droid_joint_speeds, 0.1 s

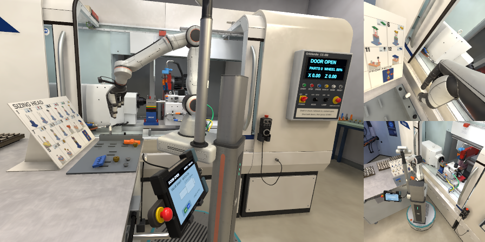R joints -40 -4 126 -62 57 76, 488 215 1083, 1 -1 -100, 93 -38 1, 1, tips 21 50 177, 23 83 178, 9 62 106, -14 57 94, -30 55 84. Torso joints 582. Base. Camera -393 911 1273, 49 -85 -20, -86 -51 4

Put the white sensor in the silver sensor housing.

[-0.11, 0.24, -0.03, -0.08, -0.11, 0.26, 0.99, 0.000, 0.000, 0.000, 0.000, 0.000, 0.000, 0.000, 0.000, 0.000, 0.000, 0.000, 0.000, 0.000, 0.000, 0.000, 0.000, 0.000, 0.000, 0.00]
